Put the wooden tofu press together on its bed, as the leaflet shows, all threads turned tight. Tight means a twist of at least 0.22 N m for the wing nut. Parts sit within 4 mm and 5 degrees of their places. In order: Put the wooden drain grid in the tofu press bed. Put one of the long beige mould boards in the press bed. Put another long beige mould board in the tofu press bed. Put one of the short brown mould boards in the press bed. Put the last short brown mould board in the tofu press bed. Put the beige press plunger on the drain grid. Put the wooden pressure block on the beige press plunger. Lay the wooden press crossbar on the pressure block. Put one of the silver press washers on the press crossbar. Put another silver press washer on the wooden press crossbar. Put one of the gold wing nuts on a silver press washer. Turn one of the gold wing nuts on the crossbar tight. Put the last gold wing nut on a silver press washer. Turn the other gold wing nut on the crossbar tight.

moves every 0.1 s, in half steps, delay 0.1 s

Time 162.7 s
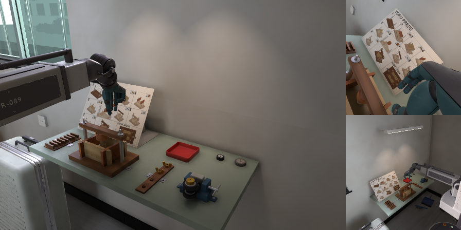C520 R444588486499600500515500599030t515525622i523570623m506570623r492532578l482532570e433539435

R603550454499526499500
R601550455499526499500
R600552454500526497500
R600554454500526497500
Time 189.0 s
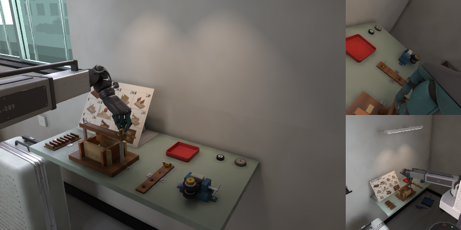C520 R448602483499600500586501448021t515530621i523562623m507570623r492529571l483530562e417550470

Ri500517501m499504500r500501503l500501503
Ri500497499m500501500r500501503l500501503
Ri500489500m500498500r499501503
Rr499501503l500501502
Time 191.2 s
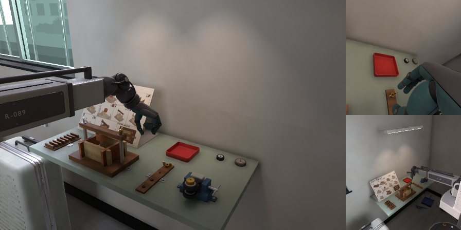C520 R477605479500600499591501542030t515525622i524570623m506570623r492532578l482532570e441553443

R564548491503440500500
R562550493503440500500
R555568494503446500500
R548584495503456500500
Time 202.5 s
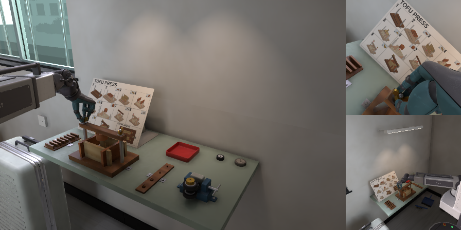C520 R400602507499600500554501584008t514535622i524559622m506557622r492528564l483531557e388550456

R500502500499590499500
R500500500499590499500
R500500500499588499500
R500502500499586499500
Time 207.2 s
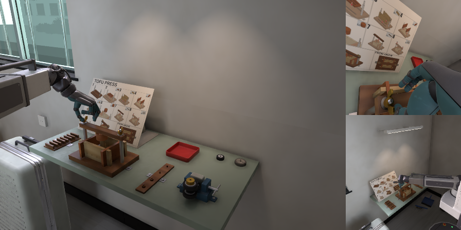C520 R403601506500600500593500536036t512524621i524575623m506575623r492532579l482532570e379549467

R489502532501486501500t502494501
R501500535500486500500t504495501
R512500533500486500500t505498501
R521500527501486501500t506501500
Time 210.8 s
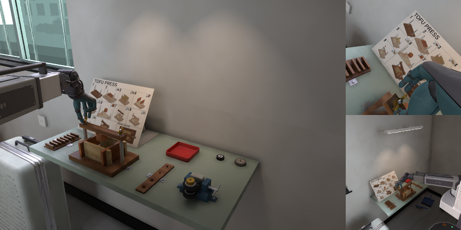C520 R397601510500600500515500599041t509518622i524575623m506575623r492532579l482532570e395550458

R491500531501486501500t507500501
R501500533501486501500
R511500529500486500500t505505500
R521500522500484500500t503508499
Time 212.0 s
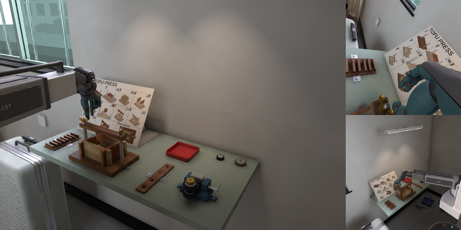C520 R403601513499600500480500598031t515529620i524575623m506575623r492532579l482532570e408550461

R478502474500484500500t498491501
R471500484500486500500t500492502
R469500497500486500500t502493501
R470500506499486501500t504495501
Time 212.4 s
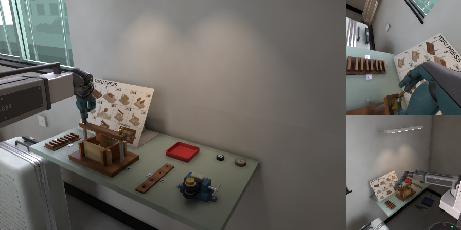C520 R397602509500600500469500595039t509520621i524575623m506575623r492532579l482532570e405550459

R479500512500488503500t506497501
R491498508501492501500t507500501
R509500486500496500500t507503500
R522500465t506506500
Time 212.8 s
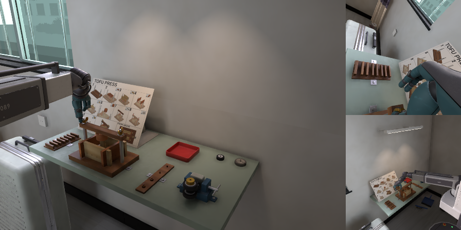C520 R394602510500600500461500592046t513514623i524575623m506575623r492532579l482532570e404550460

R520498472t502505499
Rt499503500
R503500500t498502500
Rt498501500
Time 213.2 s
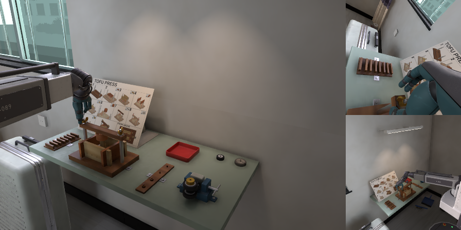C520 R396602506500600500461500592040t517519622i524575623m506575623r492532579l482532570e406550457

Rt499501500i500499500m500499500
Rt499505500i500495500m500495500
hold
Rt500505500i500495500m501496500
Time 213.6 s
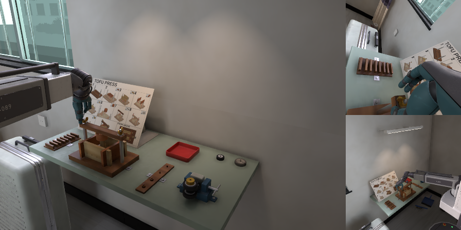C520 R396602506500600500461500592033t515523622i524571623m506571623r492532579l482532570e406550457

R503500500t500505500i500495500m501496500
Rt500505500i500495500m500496500
Rt500505500i500495500m500495500
Rt500505500i500495500m500495500
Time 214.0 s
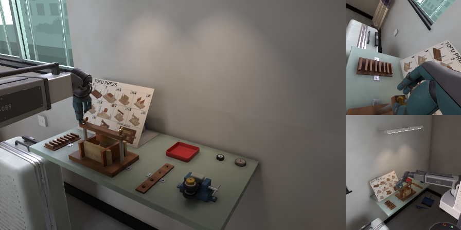C520 R396602506500600500461500592022t515529622i524566623m506567623r492532579l482532570e406550457

Rt500505499i500495499m500495500
Rt500505500i500495499m500495500
Rt500505500i500496499m500495500
Ri500499500m500495500
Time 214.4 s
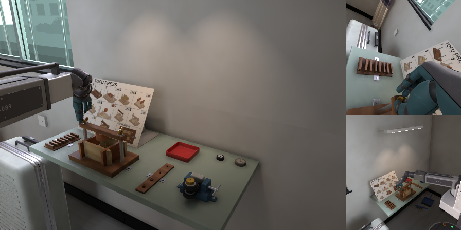C520 R396602506500600500461500592011t515534622i524560622m506561623r492532579l482532570e406550457

Rt500504500m499500500
Rt500499499
Ri500499500m500501499
hold
Ri500498500
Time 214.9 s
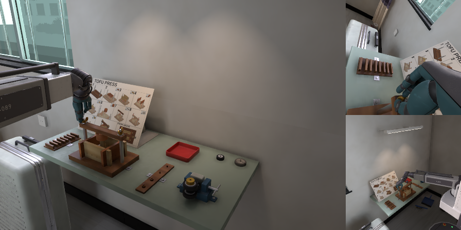C520 R396602506500600500461500592011t515534621i524558622m506562623r492532579l482532570e406550457

Ri500496499
Ri500496499
Ri500496499
Ri500497499
hold
Rt502517494i498494498m499492497r500499497l500500499
Rt504532484i497487494m499484492r500499496l501499496
R503500500500502500500t507541474i495481491m498478488
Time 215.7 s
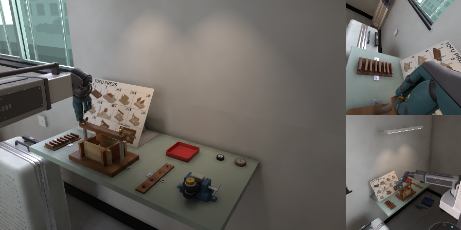C520 R396602506500600500461500592003t515537621i523551620m506560622r492531578l482532570e406550457

R503498503500514500500t506537476i495481491r500499496l502499496
R504500504500532500500t506533479i494481490m498485493r500499496l501499496
R504500504500552500500t506530480m498482491r500499496
R504500507500566500500m497481490r500499496l501499496
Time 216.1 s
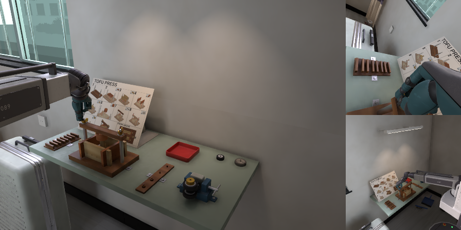C520 R396602506500600500477500597000t514546618i523547619m507556620r492530573l483531564e401550455

R505500509500572500500t508533477i495484491m497479490r500499496l501500496
R507500510500572500500m498479489r500499496l501500496
R508500509500574500500r500499496
R511502509500574500500t508534476i494484491m498477488r500499496l500500498
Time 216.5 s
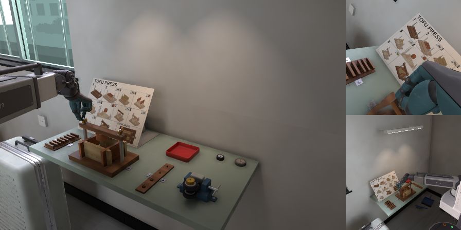C520 R396602508499600500529500596000t514546619i523546618m507557622r492529569l484531559e389550456

R513502507499574499500t509535475m497476487r500500496l500500498
R513502507499574499500
R514502506499574501500
R515502505499574501500t509537473r500500497
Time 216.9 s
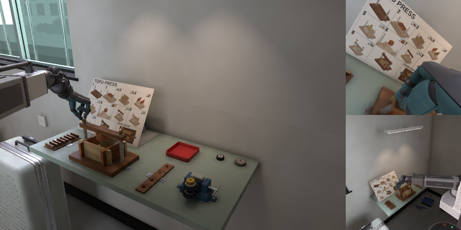C520 R396601510500600500575500567000t513545619i522544617m507557623r492529566l484531557e378550465

R520502503499574499500
R520502503499572499500
R520504500497560500500t512539471
R520504498499544501500
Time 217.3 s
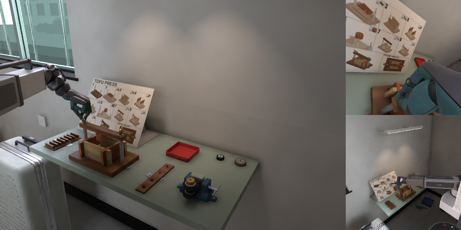C520 R397601511500600500599500516000t510542620i521541616m508557623r492528565l483531556e373550477

R517504495499526501500t512540472m496475485
R514504495
R514504495
hold
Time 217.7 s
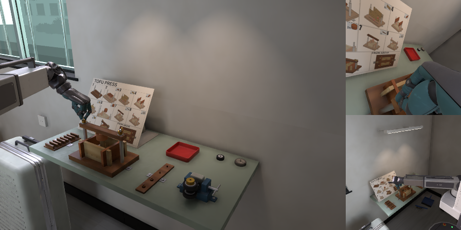C520 R398601511499600501600500506000t509541621i520539615m508556623r492528565l483531556e373550480

Rt510533481i497493496m497481490
Rt503512495i499498499m499493497r500500499
Rt501500500i500501500m500501500r500500501
Rt501500500r499500500
Rt501501499i501501501m500504501r500500499
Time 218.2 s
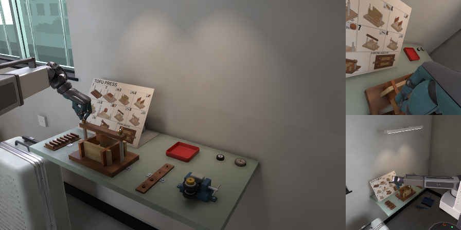C520 R399601511499600501600501505000t508536622i520539615m507555622r492528565l483531556e374550480

Ri501502501r500500499
Rt501501498i501505502m501506500
R507504496499500499500t503498499i503513506m500509500r500500503l500500502
Rt506495500i503526509m500513500r499501506l499500508
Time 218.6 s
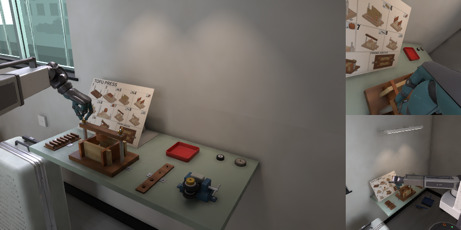C520 R399601511500600500600500505000t508535621i520539615m508561623r492528566l483531557e374550481

Rt508491500i504535509m499511500r499500506l499500507
Rt507489500i502543507m499510500r499502508l499501510
Rt503492501i501544506m499505500
Rt500496501i500542505m499502500r500502505
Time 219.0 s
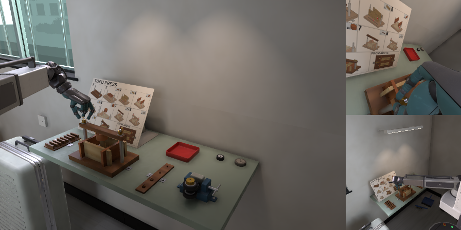C520 R399601511500600500600500505033t516524621i522572624m507574623r491530575l482531567e374550480

Ri501506499m499499500
Rt499501500i502490499m500498500l500501502
Ri502488500m500497500l500501502
Ri501492500m500498500l500501502
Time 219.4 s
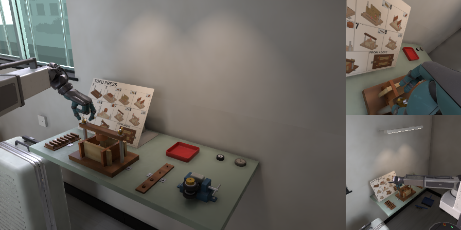C520 R400602510500600500600500505034t515524622i523575623m507572623r492531578l482532569e374550480

hold
hold
hold
R501472499500498500500t500496500i500504500m500504500
R501442499500492500500t500493500i500507500m500507500
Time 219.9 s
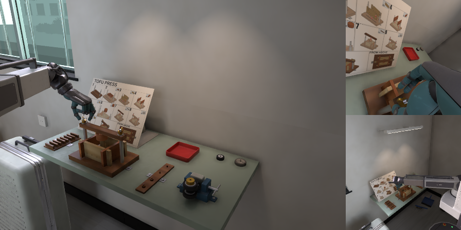C520 R399601511500600500600500505032t515524622i524571623m506571623r492531578l482532570e374548480

R502432493501476501500t500490500i500510500m500510500
R502434487501458501500t500489500i500511500m500511500
R502448484500446500500t500488500i500511500m500511500
R502464487500444500500t500490500i500509499m500509500
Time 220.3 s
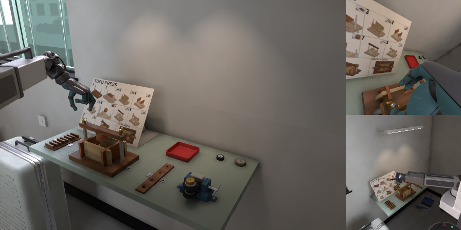C520 R399587509500600500596500528054t515513622i524583623m506583623r492531578l482532570e376537470

R502470487500444500500
R500472486500442500500
R500470486501442501500
R502470484501442501500
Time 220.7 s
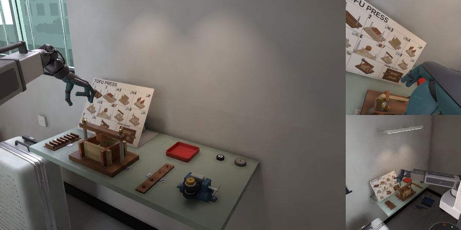C520 R399580506500600500575500567069t515505622i524590623m506590623r492531578l482532570e382531458

R500472486501442501500
R503472486500444500500
R503472486500446500500
R502472487501448501500
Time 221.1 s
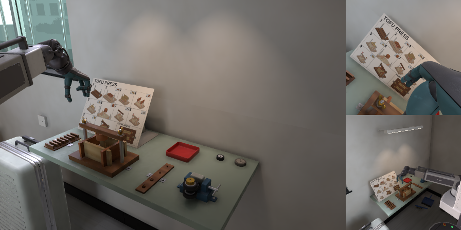C520 R398573503500600500539500592069t515505622i524590623m506590623r492531578l482532570e390526450

R502480490501458501500
R502486493500470500500
hold
R503498500499496501500
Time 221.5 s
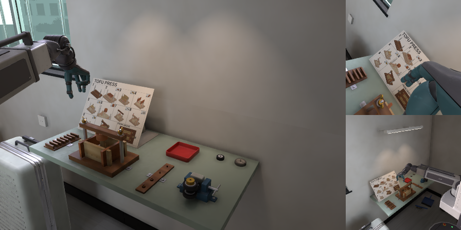C520 R398569501500600501512499599069t515505622i524590623m506590623r492531578l482532570e395524448

hold
hold
hold
hold
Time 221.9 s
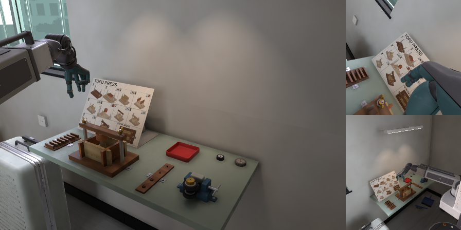C520 R398569501500600500512500599069t515505622i524590623m506590623r492531578l482532570e396524448

hold
hold
hold
hold
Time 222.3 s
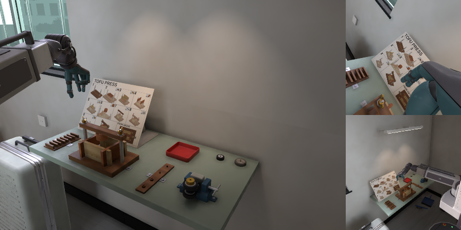C520 R398569501500600500512500599069t515505622i524590623m506590623r492531578l482532570e396524448

hold
hold
hold
hold
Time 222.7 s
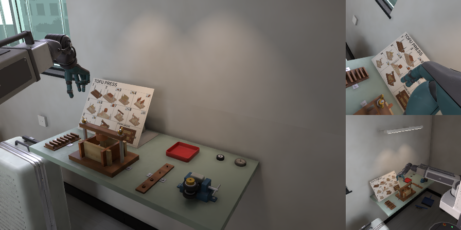C520 R398569501500600500512500599069t515505622i524590623m506590623r492531578l482532570e396524448

done
